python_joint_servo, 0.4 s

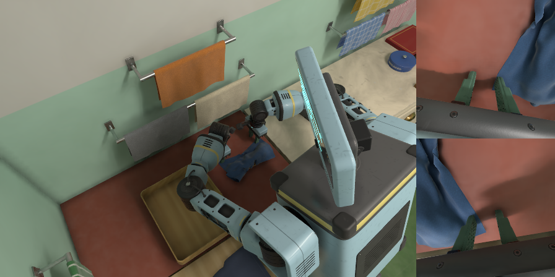R joints 90 29 -86 90 72 -83 -23, 504 -131 13, -1 0 -100, 100 -10 -1, 34. L joints 91 17 -86 78 -109 84 -34, 524 69 13, -2 0 -100, -100 9 2, 34. Torso joints 445. Base. Camera -16 511 1220, 45 -32 -83, -61 -79 -3
right.servo_j([1.576, 0.501, -1.507, 1.564, 1.248, -1.449, -0.404])
right.gripper.move(0.034)
left.servo_j([1.585, 0.300, -1.495, 1.364, -1.897, 1.472, -0.591])
left.gripper.move(0.034)
torso.move(0.445)
base.move(0.000, 0.000, 0.000)

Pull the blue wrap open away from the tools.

right.servo_j([1.582, 0.513, -1.504, 1.601, 1.239, -1.456, -0.380])
left.servo_j([1.592, 0.319, -1.494, 1.414, -1.906, 1.480, -0.561])
base.move(0.000, 0.000, -0.001)
